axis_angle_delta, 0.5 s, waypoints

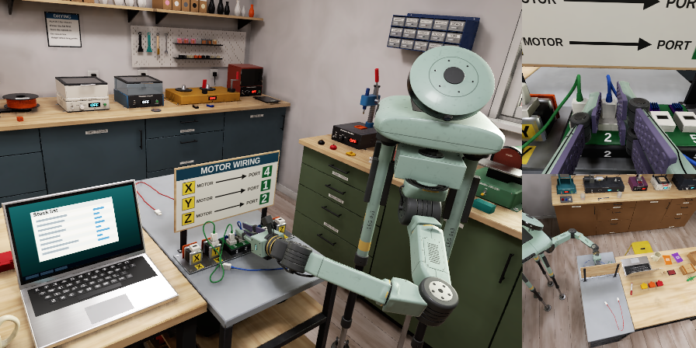R 471 -519 69, -55 -81 -19, -83 56 2, 17. Base. Camera 1479 -186 704, -89 -26 -38, -31 95 9

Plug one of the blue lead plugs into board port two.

position: 0.0 -0.1 -0.1; rotation: 0.93 -0.30 -0.23 1.1; gripper: 0.0
base: 0.0 0.0 0.0
